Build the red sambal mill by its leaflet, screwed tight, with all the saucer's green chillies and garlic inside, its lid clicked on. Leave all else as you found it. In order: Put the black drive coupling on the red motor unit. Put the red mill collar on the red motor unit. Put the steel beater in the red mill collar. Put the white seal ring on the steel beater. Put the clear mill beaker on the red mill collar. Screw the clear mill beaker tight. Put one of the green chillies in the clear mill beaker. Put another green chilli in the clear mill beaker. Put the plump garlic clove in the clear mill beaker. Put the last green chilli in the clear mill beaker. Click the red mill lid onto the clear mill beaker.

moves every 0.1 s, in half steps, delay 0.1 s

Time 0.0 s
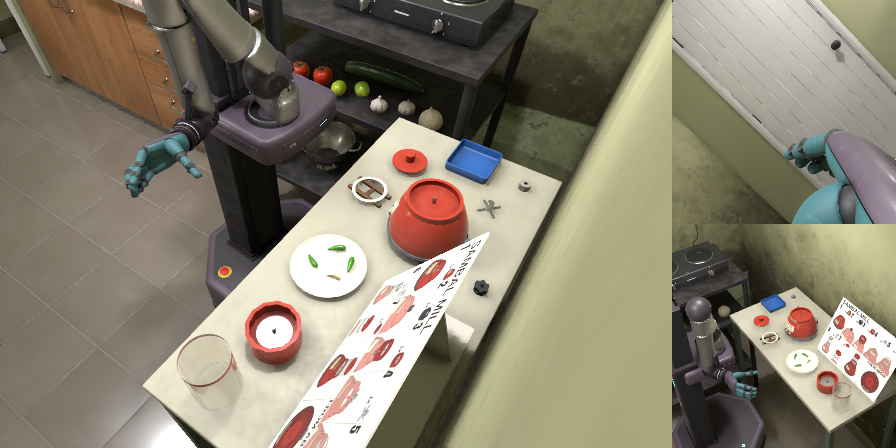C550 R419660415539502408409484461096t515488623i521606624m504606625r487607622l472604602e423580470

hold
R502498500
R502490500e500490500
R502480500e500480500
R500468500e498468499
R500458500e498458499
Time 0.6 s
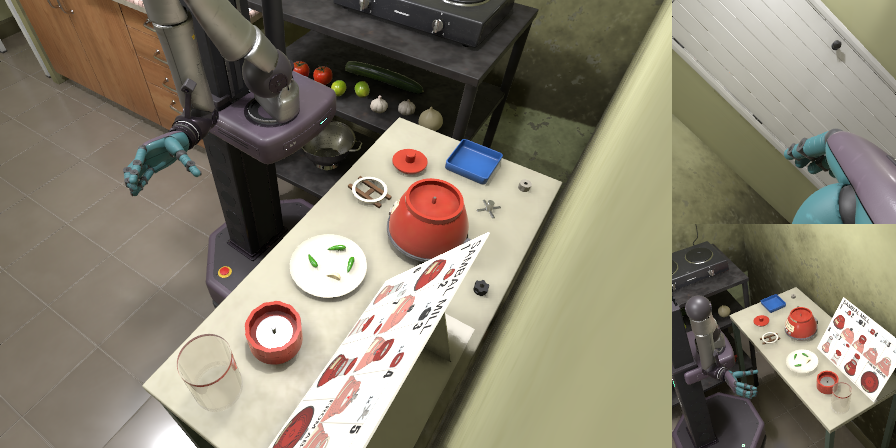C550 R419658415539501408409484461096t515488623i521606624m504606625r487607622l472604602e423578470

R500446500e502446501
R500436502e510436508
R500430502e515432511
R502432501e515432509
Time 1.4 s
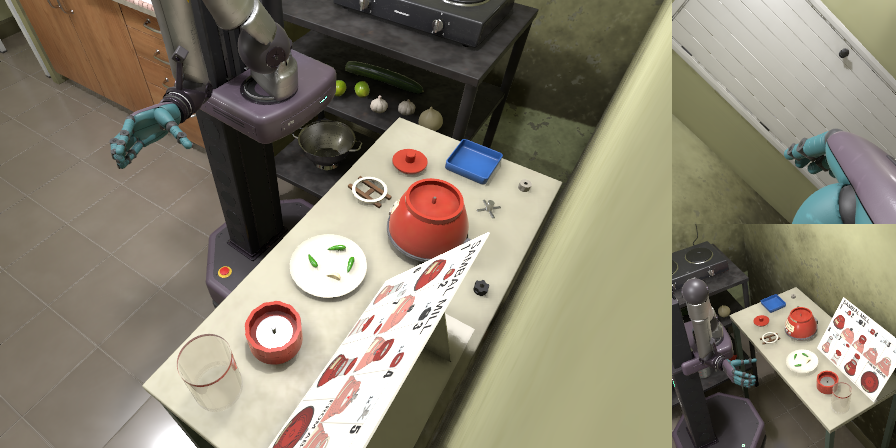C550 R419640415539502408409484461096t515488623i521606624m504606625r487607622l472604602e426561472

R500444500e495444497
R500442500e500442498
R502442500e498444499
R502440500e500440500
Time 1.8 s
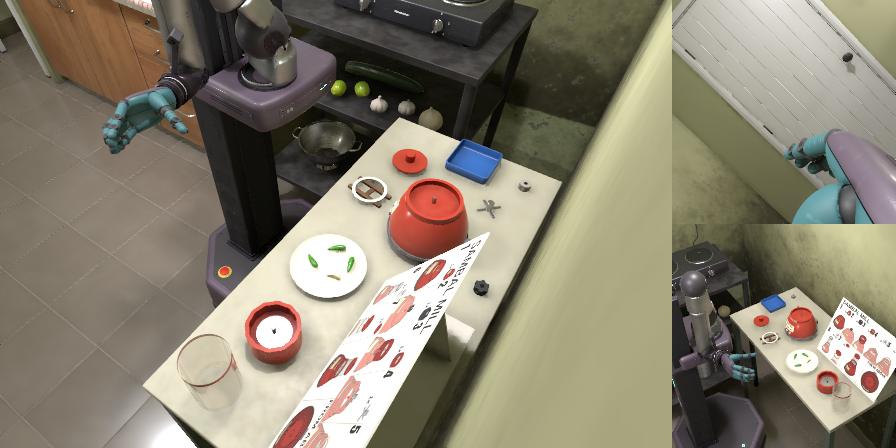C550 R419631415539502408409484461096t515488623i521606624m504606625r487607622l472604602e425552472

R502438500e502438501
R500440502e500442500
R500440502e500440500
R500440500e500440500
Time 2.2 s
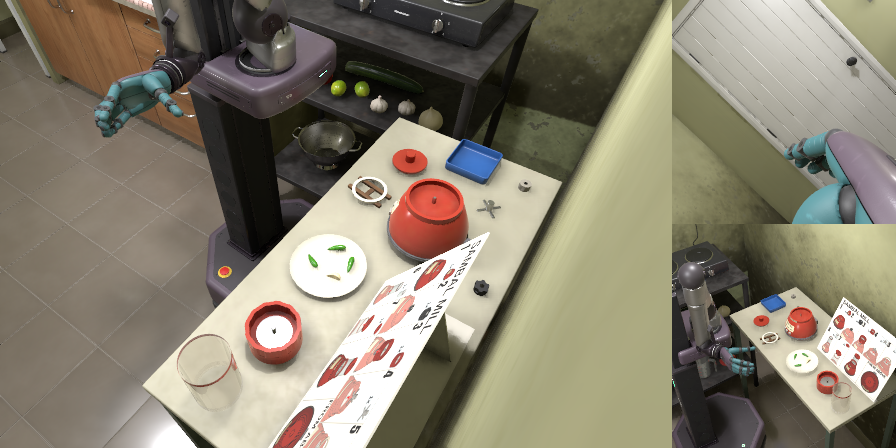C550 R419621415539502408409484461096t515488623i521606624m504606625r487607622l472604602e426542472

R500442500e496444499
R502442500e495444497
R502442500e498442499
R502442500e500442498
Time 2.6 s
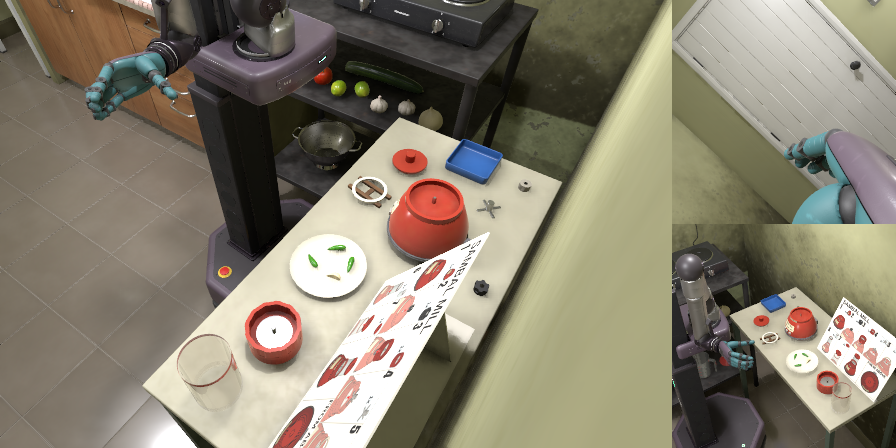C550 R419612415539501408409484461096t515488623i521606624m504606625r487607622l472604602e425533472

R502442500e500442500
R500442500e500442500
R500442500e498442500
R500440502e500442500
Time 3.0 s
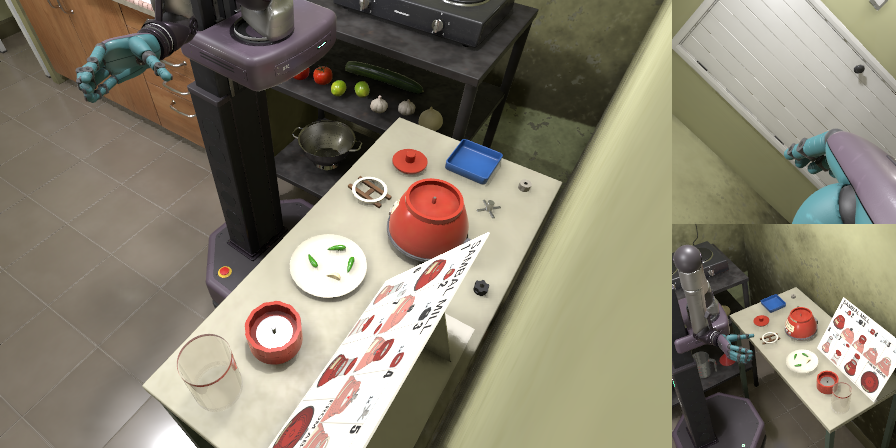C550 R419603415539502408409484461096t515488623i521606624m504606625r487607622l472604602e425524472

R500444502e495444497
R502450501e488450493
R502460500e483460488
R502470500e485472491
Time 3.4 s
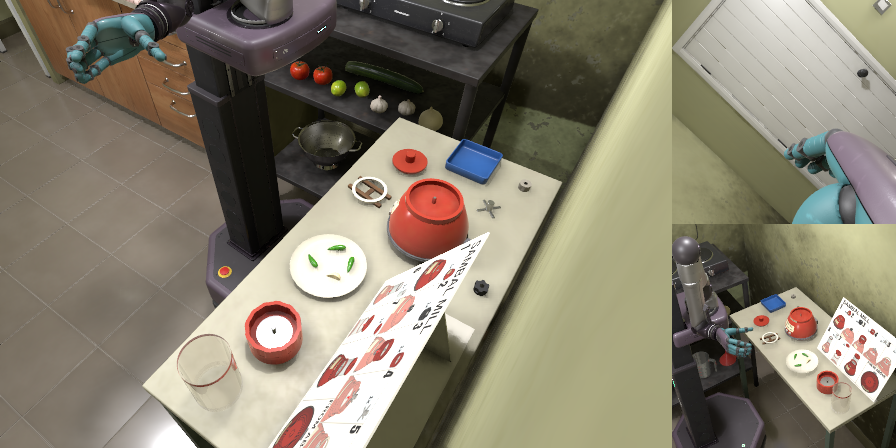C550 R419595416539502408409484461096t515488623i521606624m504606625r487607622l472604602e425516471

hold
hold
hold
hold
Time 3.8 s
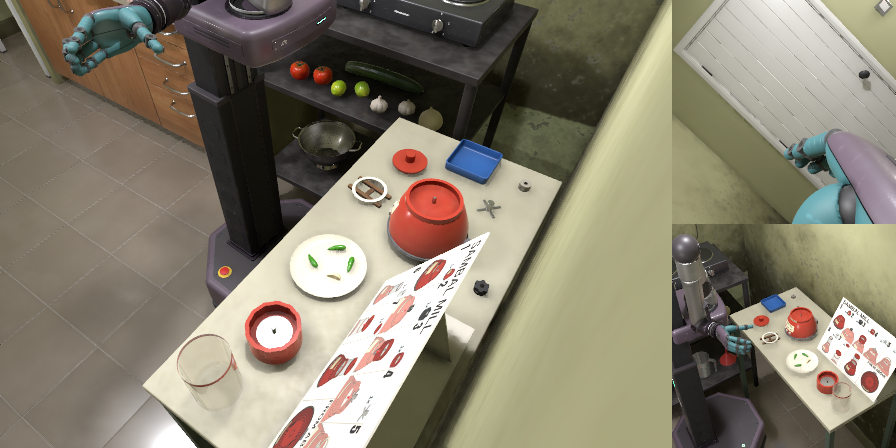C550 R419592415539501408409484461096t515488623i521606624m504606625r487607622l472604602e423512470

R500498500 B500499500
B504492500
B511478500
B518464500
B522455500
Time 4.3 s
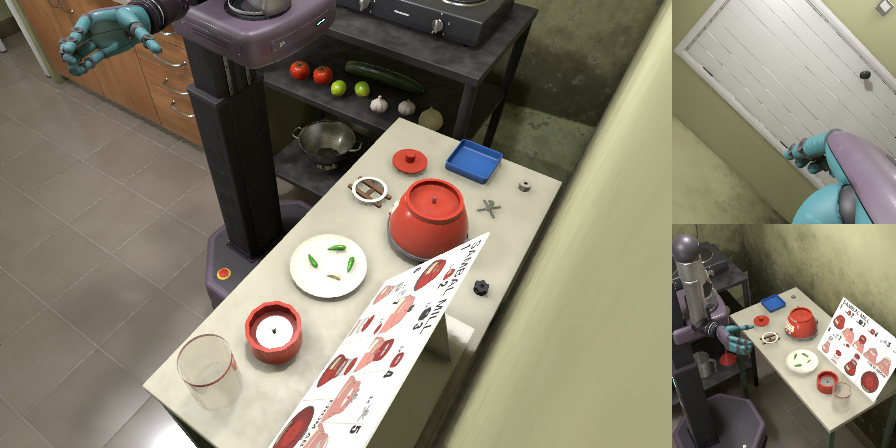C550 R419592414539501408409484461096t515488623i521606624m504606625r487607622l472604602e422512466

B523454500
B519460500
B513473500
B506489500
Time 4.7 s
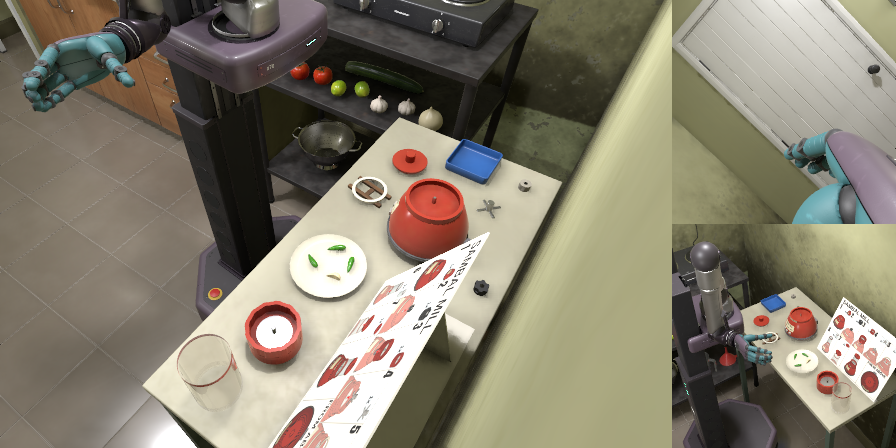C550 R414593390539502408409484461096t515488623i521606624m504606625r487607622l472604602e418512446

hold
hold
hold
hold
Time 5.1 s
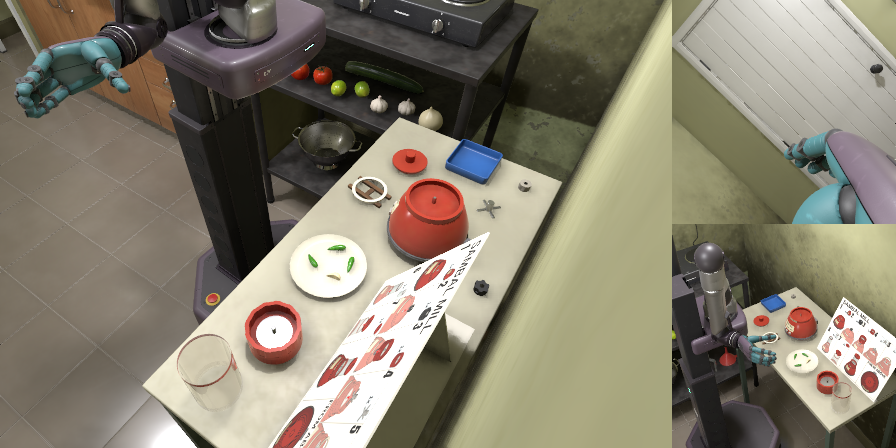C550 R414592389539501408409484461096t515488623i521606624m504606625r487607622l472604602e417512443

hold
hold
hold
hold
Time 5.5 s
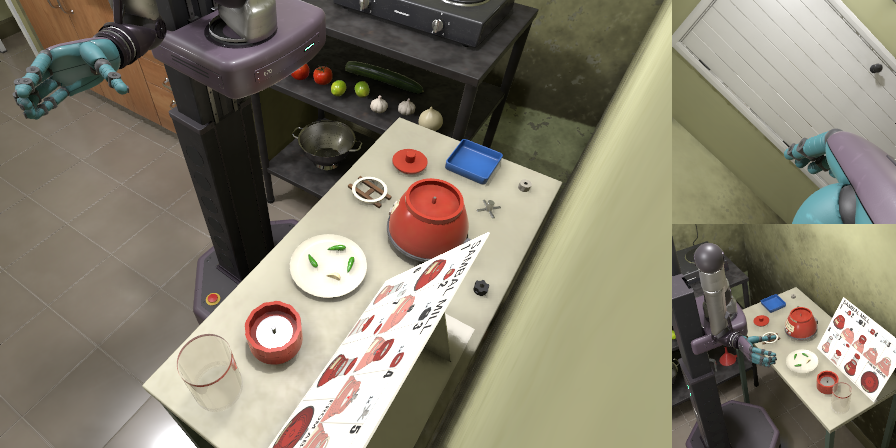C550 R413592388539502408409484461096t515488623i521606624m504606625r487607622l472604602e417512443

Rr500499500
Ri501500500m501500500r500480501l501492504
Ri502500500m502500500r501448487l503463506
Rr502437457l507439486
Ri502500500r502456447l507445457
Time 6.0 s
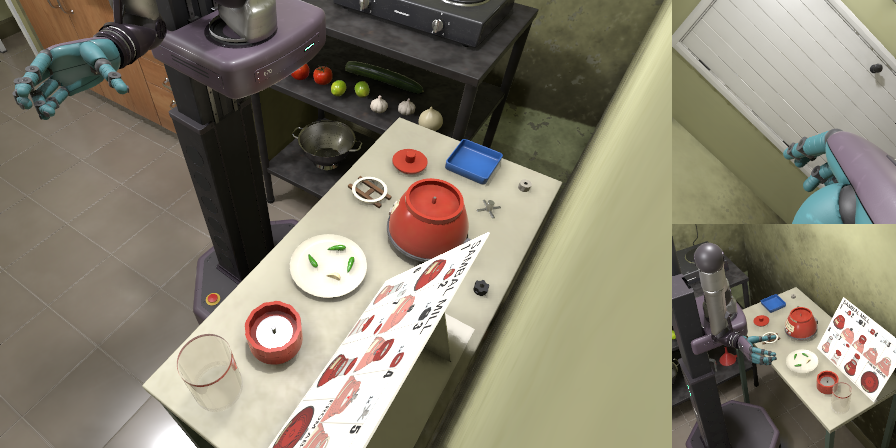C550 R413592388539501408409484461096t515488623i522605624m505606625r488569617l473581609e417512443

Rr502484459l505472452
Rr501498486l501496471
Rr500500498l500501493
R505502495502498500500t500505501i500493501m500494500r500501497l500500497
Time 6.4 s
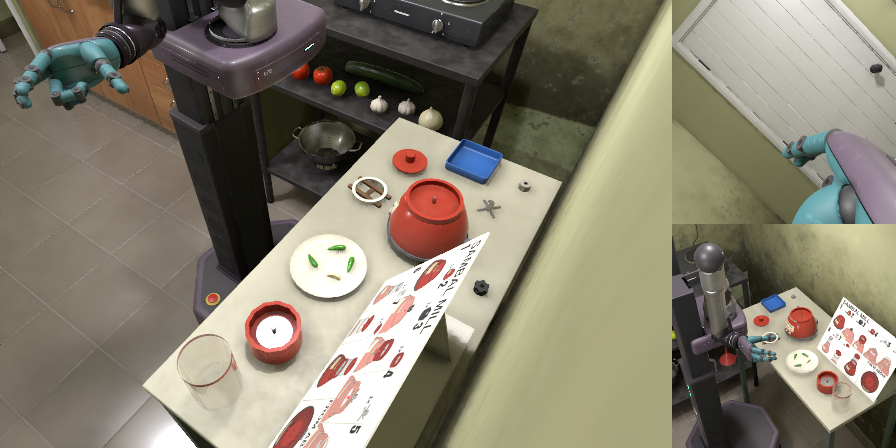C550 R413592388539502408409484461096t515488623i524605624m506606625r490539569l479539562e417512443

R524514473506486500500t500512501i500485501m500488500l500500498e519502469
R549530447513474501500t500512501i500486501m500488500e536504439
R577546419521458501500t500513500i500489500m500488500r500500499e546508429
R599554401525448502500t500512500i500489500m500488500
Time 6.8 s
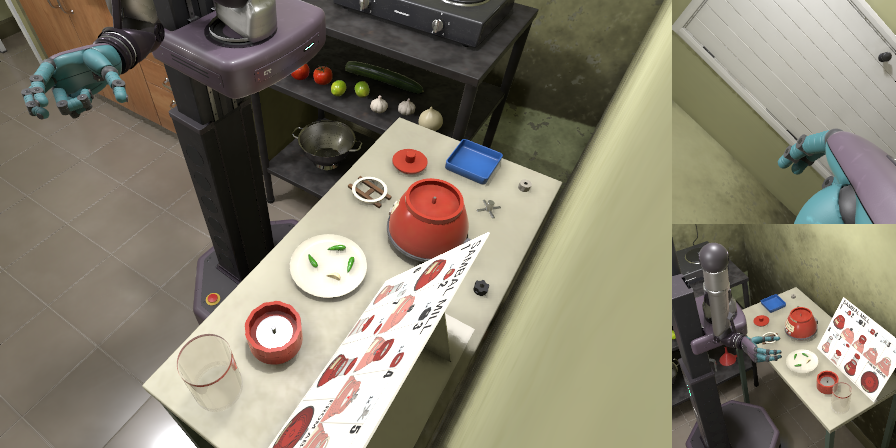C550 R417595384546505411413486454078t515499624i524591626m506595625r490540566l479539560e419512440

R617558399527442502500t500513500i500489500m500488500
R629556406527440500500t500513500i500489500m500488500
R640552416527440500500t500505500i500499500m500498500e530510462
R649548426525442500500t501516498i499493499m500493498r500500498l500500498e530508464
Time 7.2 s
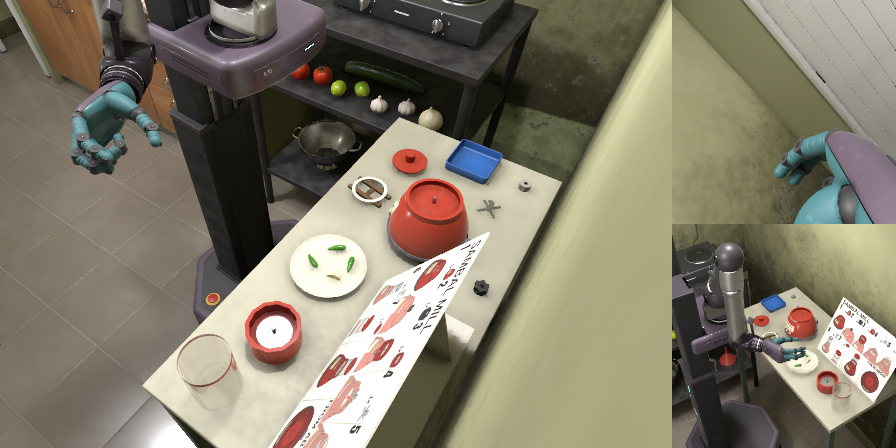C550 R436604369571516431431494428050t515514624i524578626m506580625r490540566l479539560e426514430

R656544441525442502500t500502500i500498500m501496500r500499500l501500500e535506469
R664538455524444504500t500511499i499491499m500492499r500500499l500500499e546502470
R670532470525448508500t499496501i500501500m500499501r500500501l500500501e554496478
R673526484525450510500
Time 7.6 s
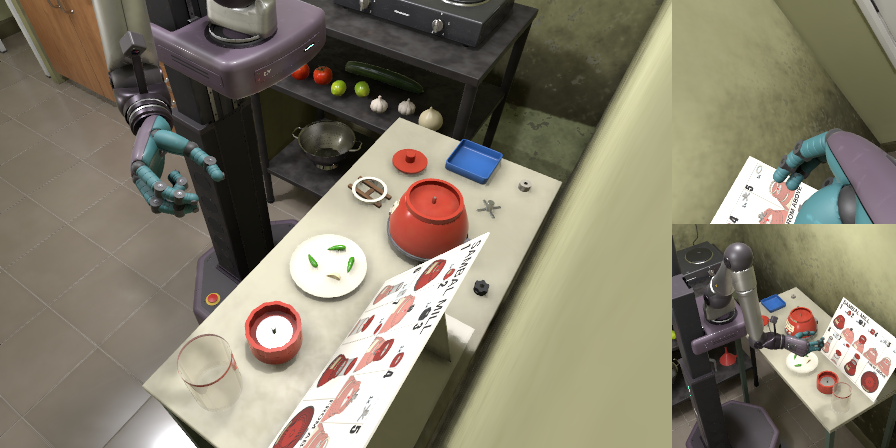C550 R461611361588523458456504410036t515523624i523573625m506574625r490540565l479539559e431516424

R673522500526452514500
R674518512527456516500t500497500
R673514525526458520500
R672512536525462525500
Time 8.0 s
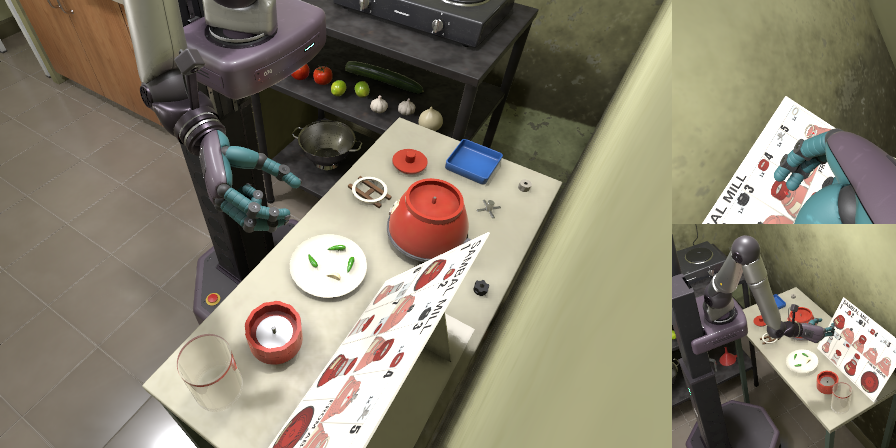C550 R488616361593533486480515403043t515518624i523576625m506576625r490540566l479539559e441514422

R670510546524464529500
R668512555523466534500
R668514561522466538500
R662516565518468541500e557488521
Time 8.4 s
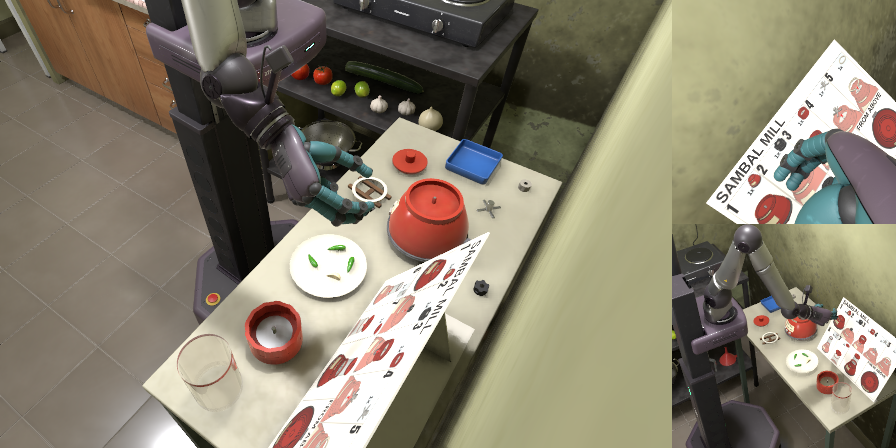C550 R514618368588547509496526404043t515518624i523576625m506576625r490540566l479539559e452510425

R647518562514472542500e548496511
R632522560513476542500e533506492
R621528557508480541500e503526456
R616534554505482544500e491548422
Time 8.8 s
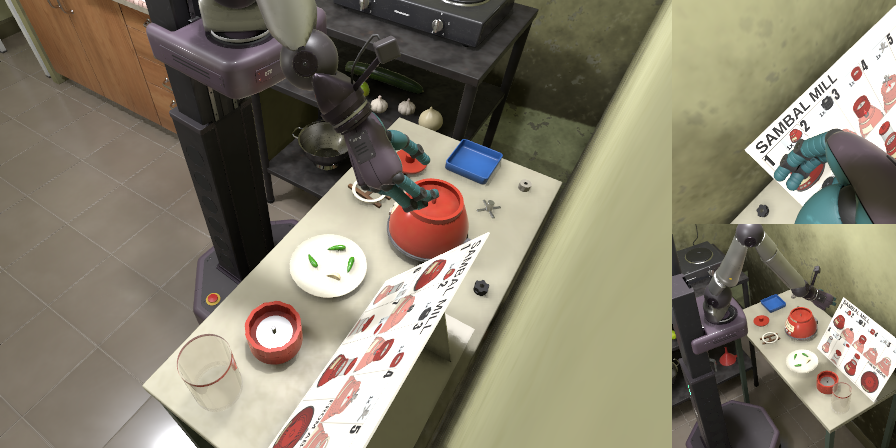C550 R537623379572563527504535407043t515518624i523576625m506576625r490540566l479539559e460509427

R616540552499482546500e510564409
R620556551495482553500e566570416
R624578552490480558500e625576432
R618606545480482561500e668584454
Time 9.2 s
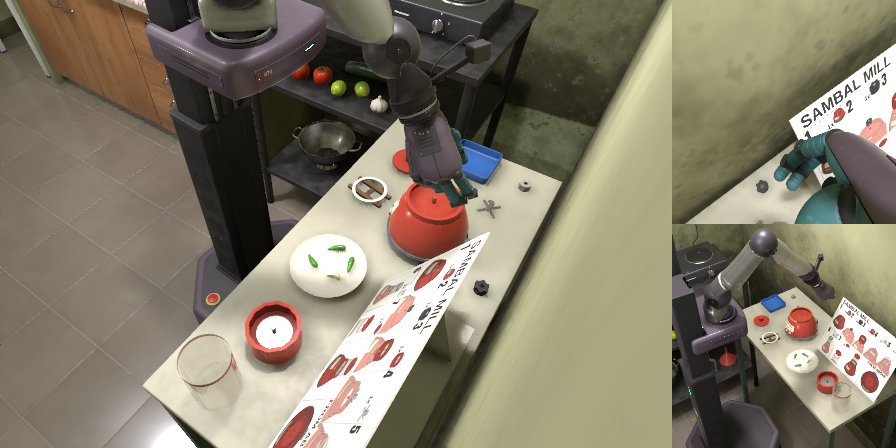C550 R555630386551579533504536407043t515518624i523576625m506576625r490540566l479539559e462518415

R605630532471482559500e690596476
R579648511462484553500
R556658492456486546500
R534662473449486537500
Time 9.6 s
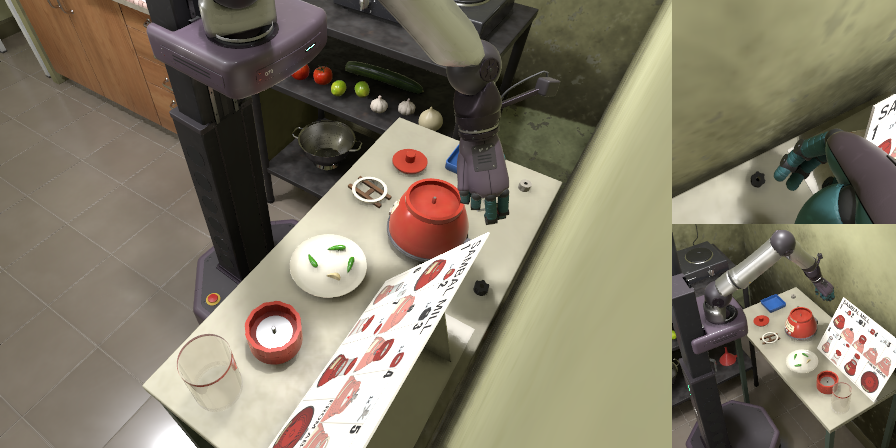C550 R570651390521595524504524403043t515518624i523576625m506576625r490540566l479539559e489532409

R519662460448486531500
R504652452450488523500
R496634451456488515500
R493594463469492510500
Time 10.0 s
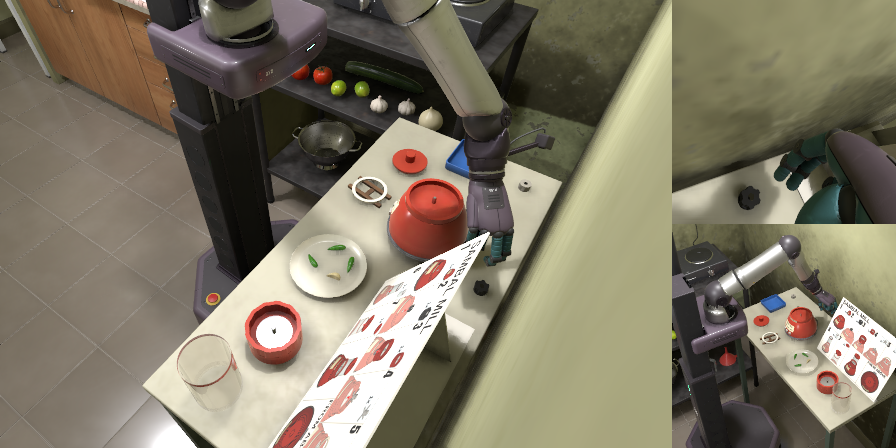C550 R573676384504600500508500400043t515518624i523576625m506576625r490540566l479539559e512550412

R492554477
hold
hold
R495502497498500499500
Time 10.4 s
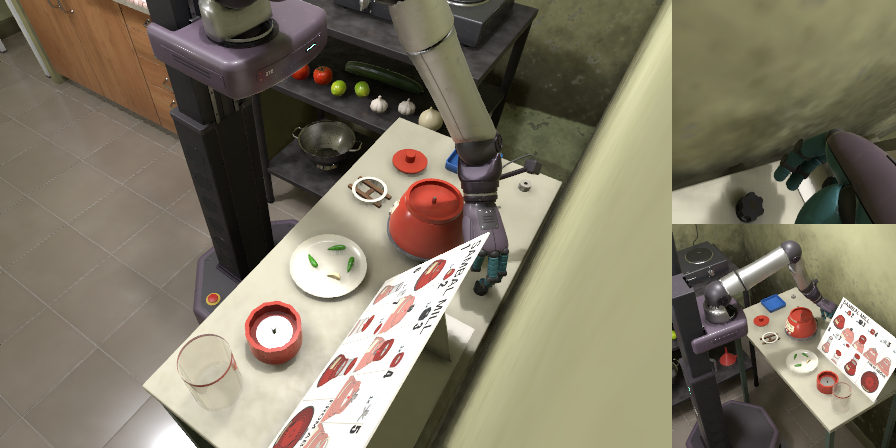C550 R572685380501600490511490401043t515518624i523576625m506576625r490540566l479539559e519561414

hold
hold
hold
R505512495t500503500i500497500m500497500
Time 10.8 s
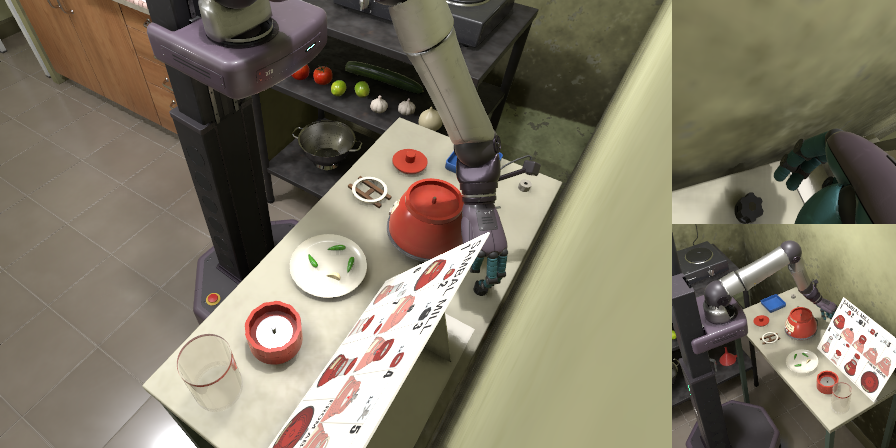C550 R572685380501599490511489401043t515518624i523576625m506576625r490540566l479539559e520561414

R510524489t501507499m500497499
R512536489t500503500m500497500
R506540492t501509499i500496500m500496499r500500499l500500499
R502546493t500498500i500501500m500501500r499500500l501500500
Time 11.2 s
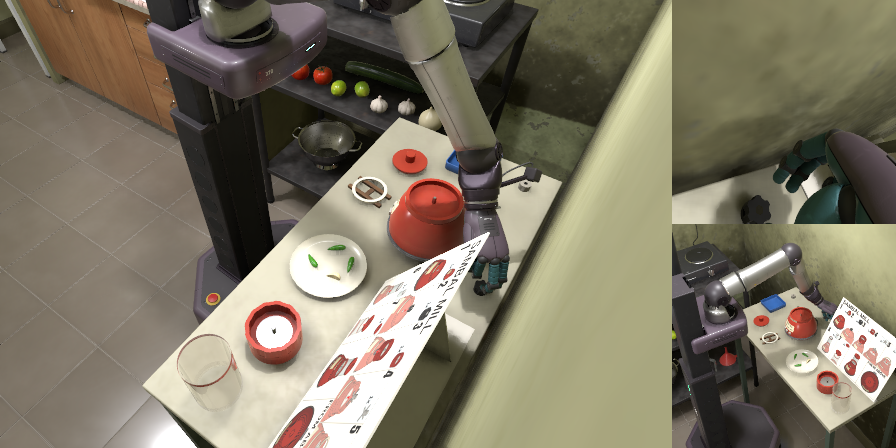C550 R574689378501599490511490401036t515522624i523573625m506573625r490540566l479539559e521564414

R499550494i501500500m500501500r500500501
R499540496r500500501l500500501
hold
hold
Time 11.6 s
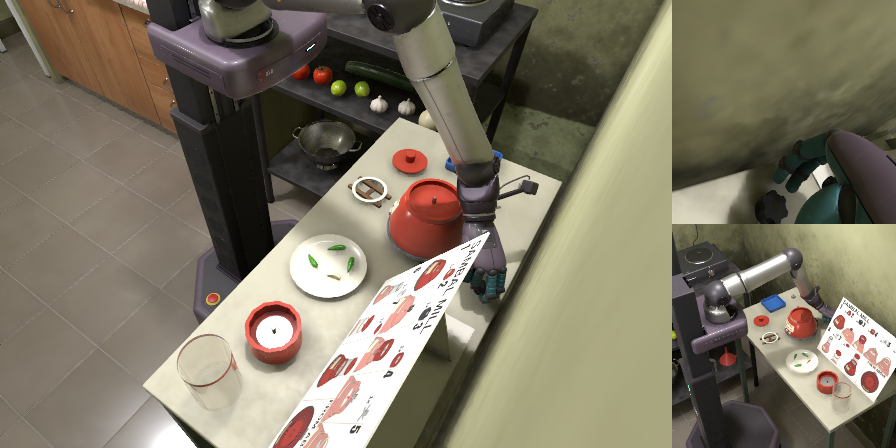C550 R574696377501599490511490401037t515521624i524573625m506573625r490540567l479539560e522571413

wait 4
R496498499
R496496499
hold
hold
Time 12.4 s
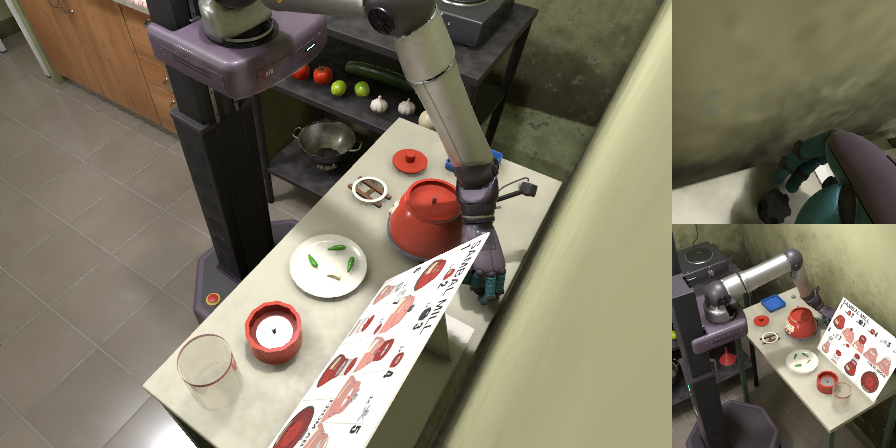C550 R574697377501599490511489401038t515520624i524573625m506573625r490540567l478539560e523572413

hold
hold
R498500500t500504500i499495500m500496500
hold
Rm500496500
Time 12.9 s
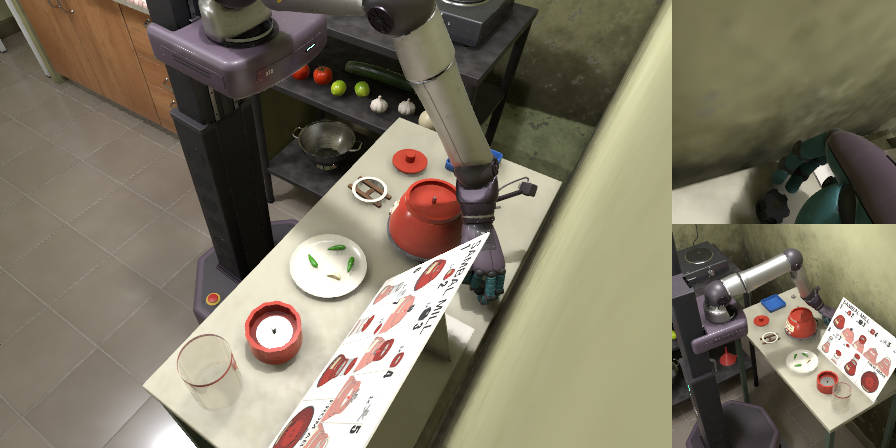C550 R574697377501599490511489401036t515521624i524572625m506573625r490540567l478539560e522572413

R498500500t500503500i500496500m500496500
Rt500503500i500496500m500496500
Ri500496500m500496500
Rt500503500i500496500m500496500
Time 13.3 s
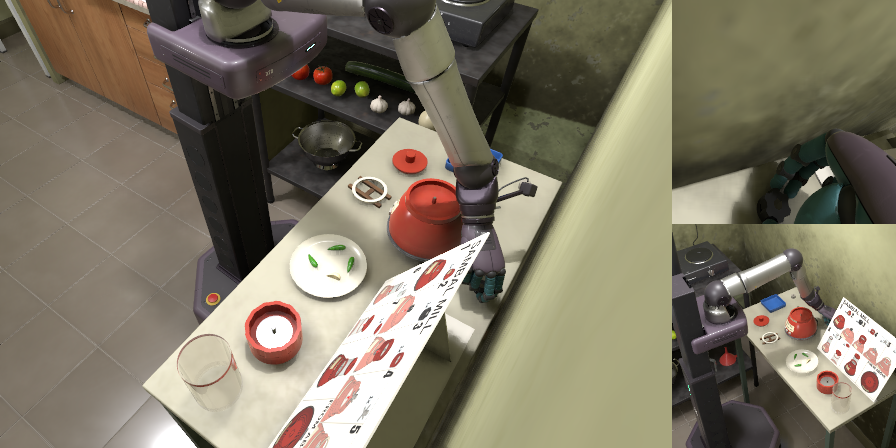C550 R574697377501599490511489401025t515526624i523565625m506566625r490540567l478539560e523572413

Rt500503500i500495500m500496500
Rt500499500i500501500m500496500
Ri500501500m500496500
Rt500502500i500498500m501500500
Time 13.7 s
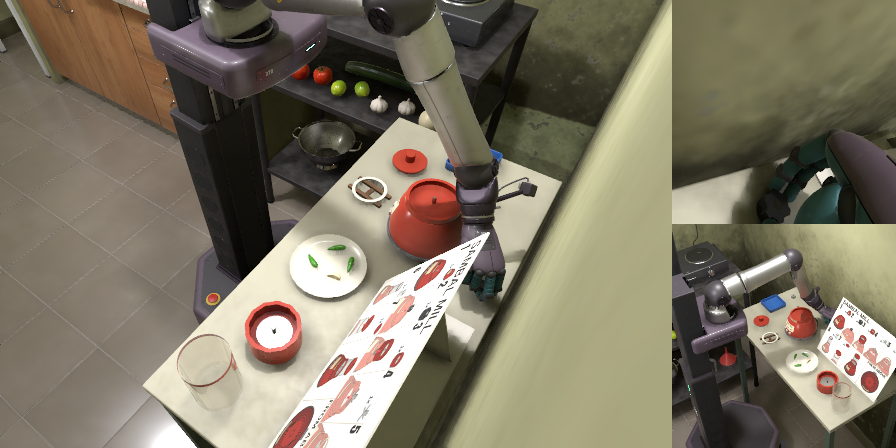C550 R574697377501599490511489401023t515525624i524564626m506562625r490540567l478539560e523572413

Rt501510498i499493498m500497498r500500498l501500499
Rt501516496i499490497m500495497r500500497l501500497
Rt501510498i499494498m500497499
Rt501510498i499493499r500500497l501500497
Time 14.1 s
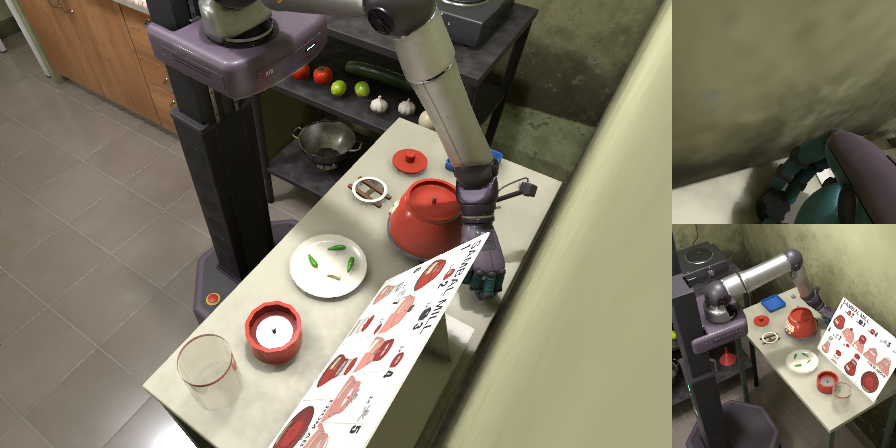C550 R574697377501599490511489401018t514528624i524562625m506560624r490540564l479539558e523572413

Rt502512497i499492498m500498499r500500497l501501497
Rt502514496i499490497m499496498
Rr500500497l500500498
Rt503514497i498489497m500495499r500500497l500500498
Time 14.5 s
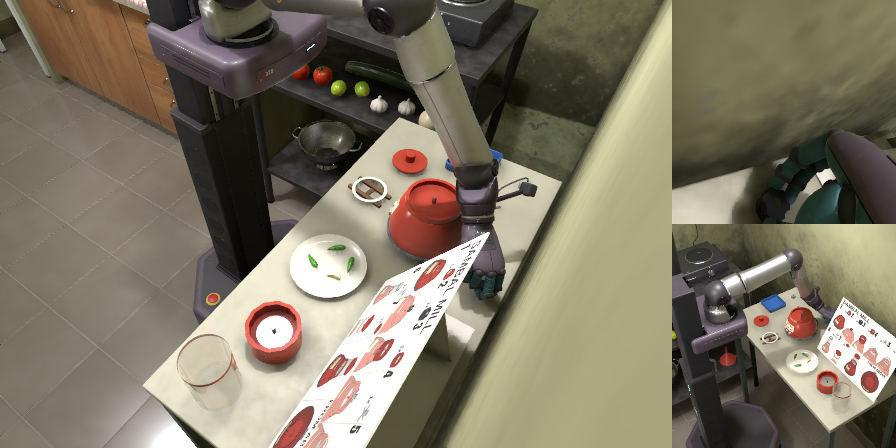C550 R574697377501599490511489401017t514529624i525563626m506559624r490540561l479540555e523572413

R496492501l500500498
R496464501500498500500r500501497l500501498
R495428505500496500500
R487392515500492500500t503515495l500501499
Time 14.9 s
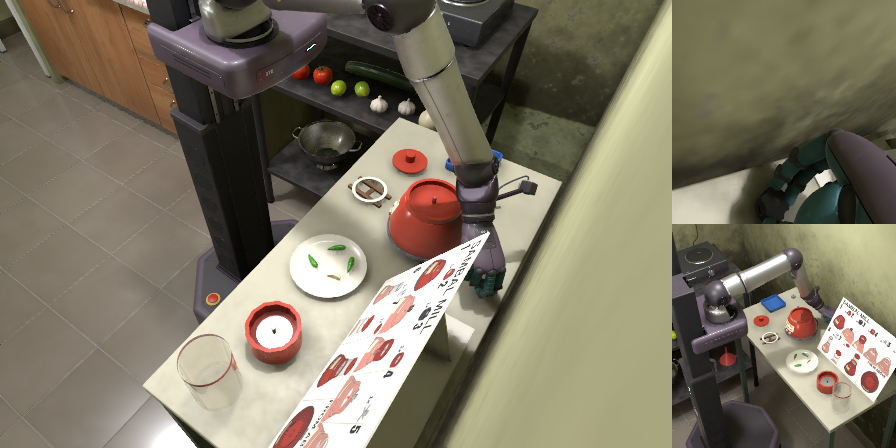C550 R574695377501599489512489401017t515529624i525562626m506558624r490540558l479540552e522571413

R479370530500488500500
R467364549500484500500t503516495i498489496r499501499l500501499
R455370567500482500500t503518495i497487496m499495498e446370524
R441386587500480500500t503520494i497486495m499494497r500501499
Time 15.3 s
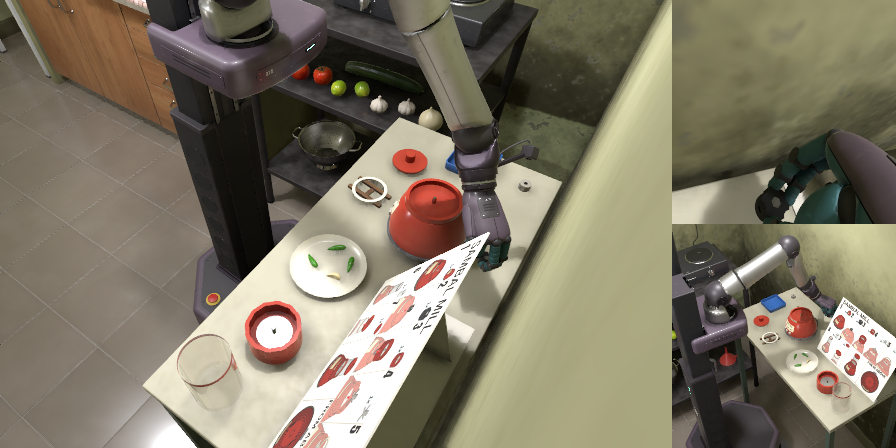C550 R571676382502599489518489402016t515529624i525562626m506558624r490541557l478541551e517554415

R430404602500480502500t504521493r500502499
R424428616500480502500m500494497
R421454621500480502500
R425494613500482500500i497485495
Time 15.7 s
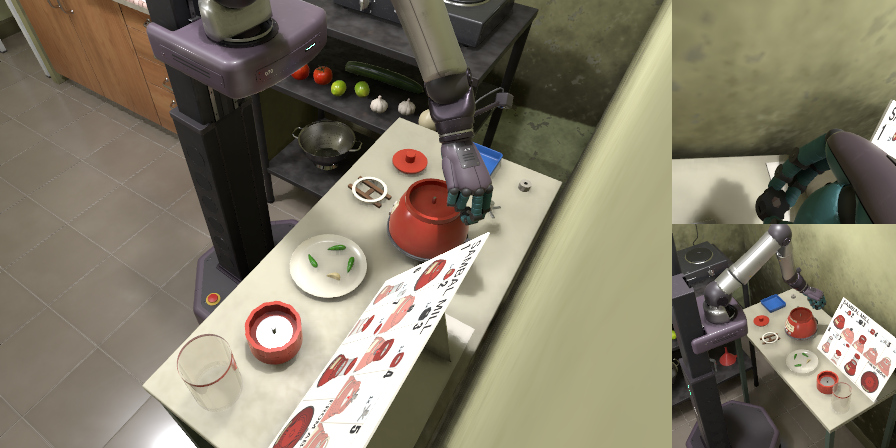C550 R561661398503599489528489405016t515529624i524563626m506558624r490543556l478542551e509536421

R434526599502486500500
R454532565502490500500
R474524537
hold
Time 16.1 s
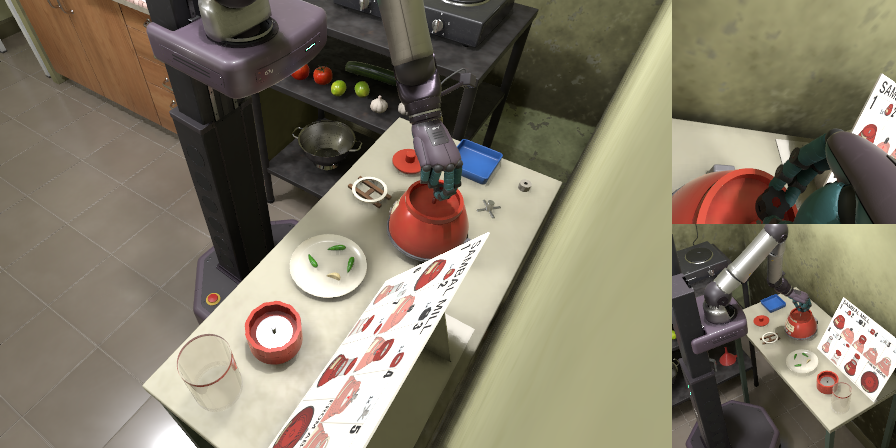C550 R552663412504599490535489407016t515529624i523563626m506558624r490543556l478542551e510533424

hold
hold
hold
R498498499500502500500
R496502499501508498500
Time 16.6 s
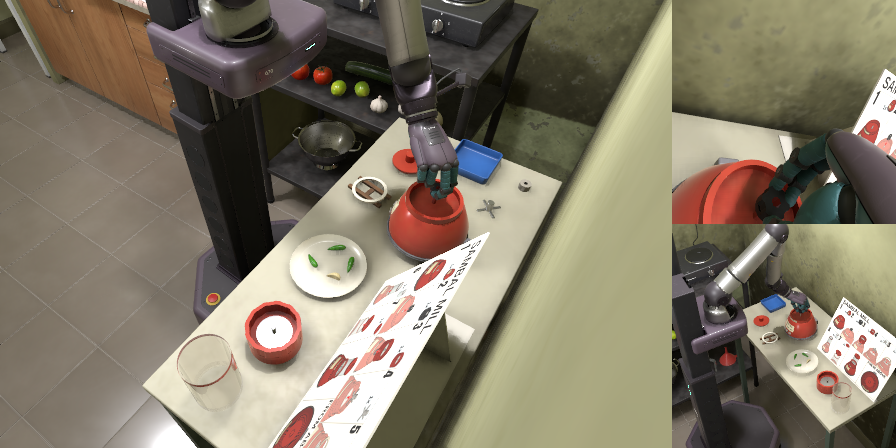C550 R551664413504599490536490407016t515529624i523563626m506558624r490543556l478542551e511534424

R494506500501516496500
R492510500503520495500
R494512500503522495500e507518488
R494512500503518495500e505518488
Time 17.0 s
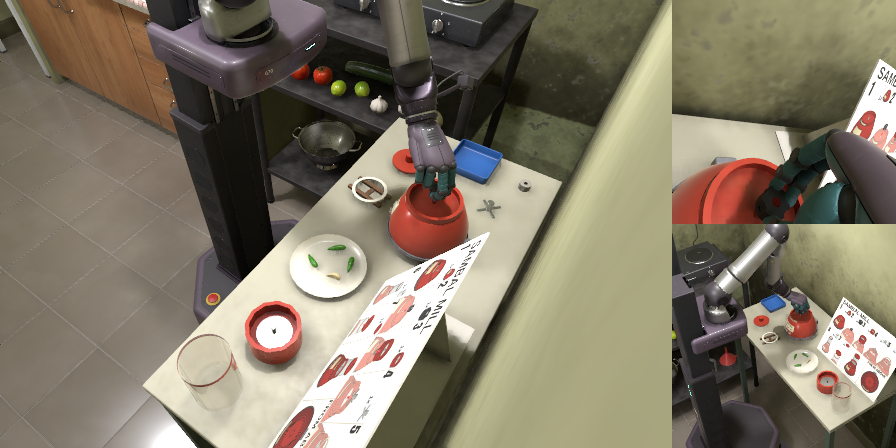C550 R551665413505599491529490405016t515529624i523563626m506558624r490543556l478542551e511535424

R496514499
R496514499t502520493m500495498
R498514499
R498514499
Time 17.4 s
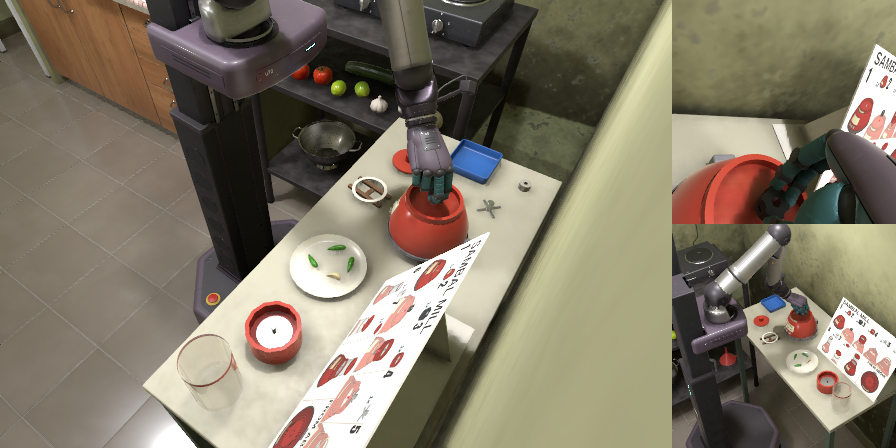C550 R551668413506599492523490403016t515530624i523563626m506558624r490543556l478542551e512537422

R498514499
R496514499
R496514501
hold
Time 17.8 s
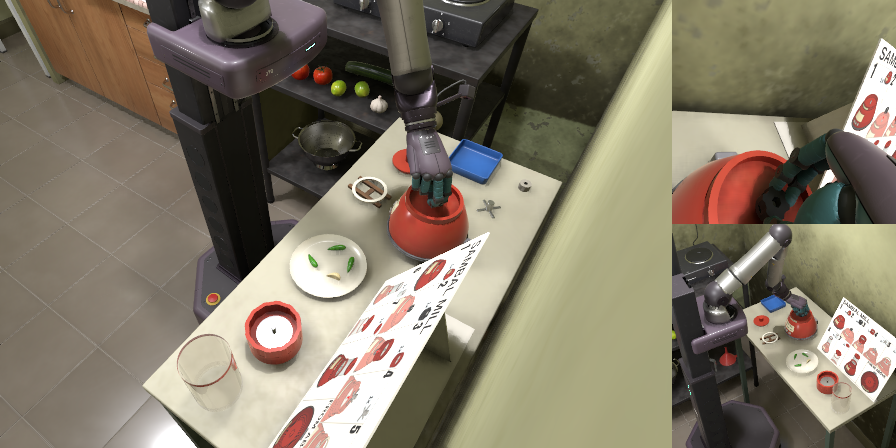C550 R551670413506599492522490403016t515529624i523563626m506558624r490543556l478542551e514540422

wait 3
R498500499t501510498i499492498m500498499
R498498499t500499500i500499500m500499500
Rt500498500i500502500m500502500
Rt500496500i499504500m500504500
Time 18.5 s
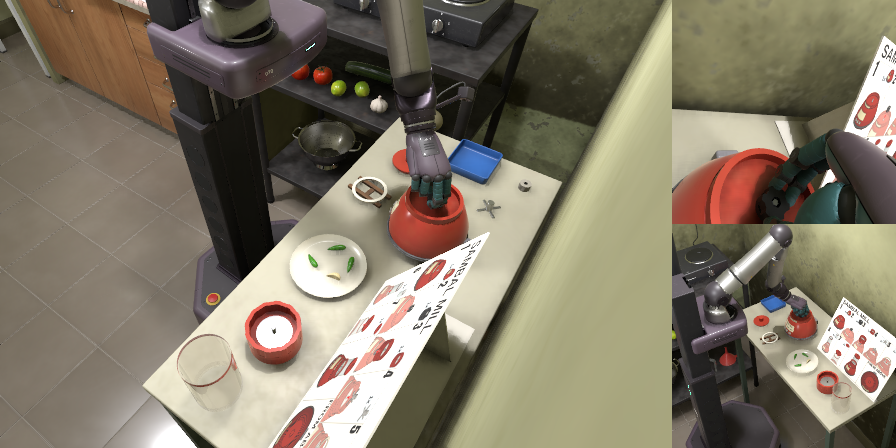C550 R551671413506599491522490403017t515529624i524563626m506558624r490543556l478542551e514541422

Rt500493500i500510499m500512500r500499502l500499501
Rt500492500m500512501r500497503l501497503
Rt500497500i500505499m500508501r500498506l501498505
Rr500499504l500499503
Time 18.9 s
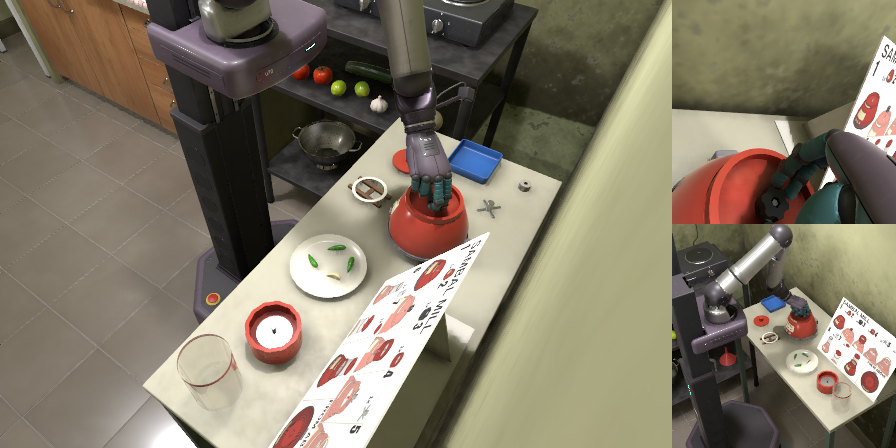C550 R551671413506599492522490403033t515522624i524571626m506568624r490542557l478540552e514541422

R496494499t500496500i500504500m500507500l500500502
R488470493500498500500t500483500i500517500m500518500r500500502l500500502
R475446482500494500500
R446444456500490502500r500500502
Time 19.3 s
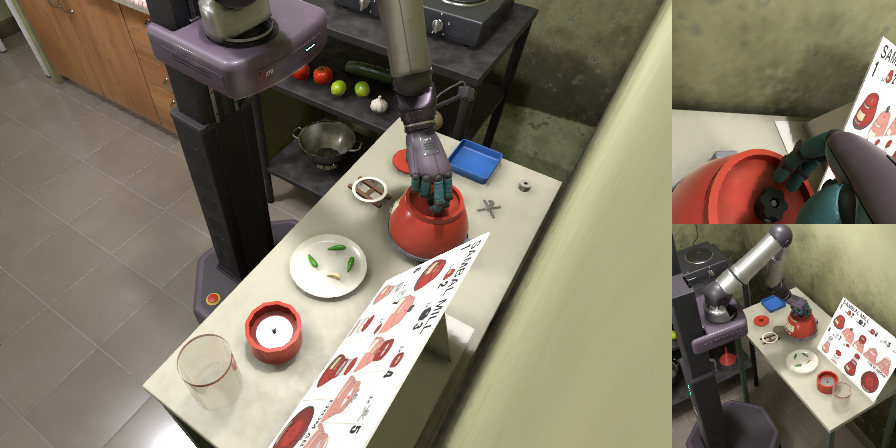C550 R550670413506599492523490403046t515516624i524578626m506578625r490541562l478539556e514540422

R415458432503484503500r500500502l501500502
R390482412503480505500r500500502e406460453
R379498404503478505500r500500502e396476439
R375508403503476505500r500500502l500500501e391490432
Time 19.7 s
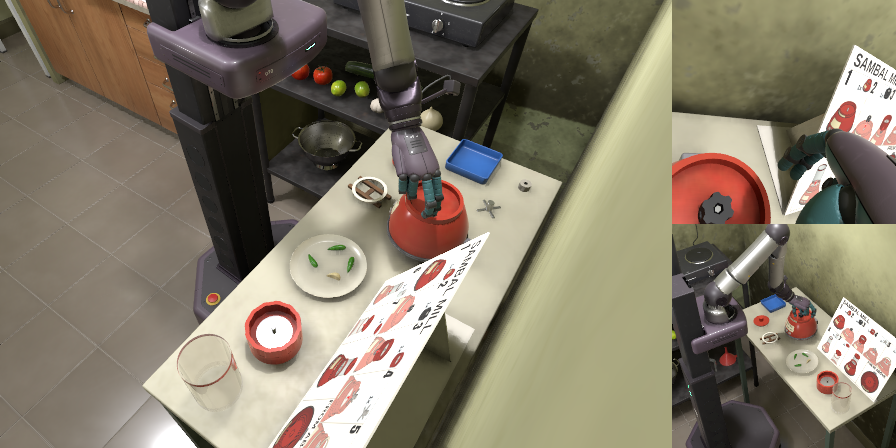C550 R540663404505600493530491405070t515504624i523589625m506589625r490541564l479539558e502531419

R375514403505474505500l500500501e382498430
R375520403505474505500e376504432
R375524403505474505500e368512434
R375526403505474505500e359520440
